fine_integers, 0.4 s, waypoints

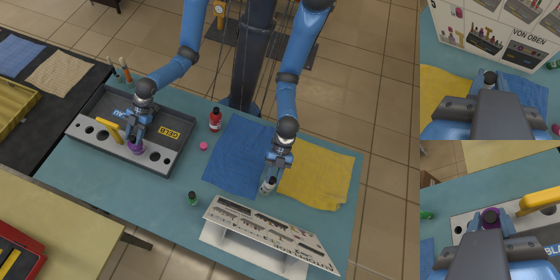R 650 -268 990, 66 -6 -75, -10 -100 0, 41. L 587 306 969, 66 12 -74, 18 -98 0, 27. Base. Camera 973 182 1911, -43 -16 -89, -38 92 2
64999,-26815,99049,29022,-1406,11016,4069,58687,30587,96886,-28622,-2537,-10965,2733,0,0,0

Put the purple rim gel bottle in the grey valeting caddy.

62437,-25825,101246,29075,-1286,11009,4069,58722,30625,96759,-28653,-2549,-10912,0,1,-3,3
